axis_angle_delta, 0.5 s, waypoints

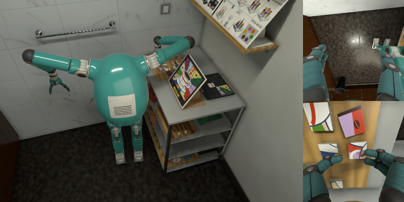R 378 -340 898, 0 -1 -100, -16 99 -1, 47, tips 0 -32 130, 12 31 130, -12 31 131. L 223 520 811, 0 0 -100, 0 -100 0, 126, tips 0 75 145, 12 -74 147, -12 -74 147. Base. Camera -1231 -33 2109, 68 -11 -72, -15 -99 1

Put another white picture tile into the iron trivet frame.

right position: -0.2 0.9 -0.5; rotation: 0.87 0.49 -0.01 0.3; gripper: 4.7; thumb: 0.0 0.0 0.0; index: 0.0 0.1 0.0; middle: 0.0 0.1 0.0
left position: 0.0 0.0 0.0
base: 0.0 0.0 0.0
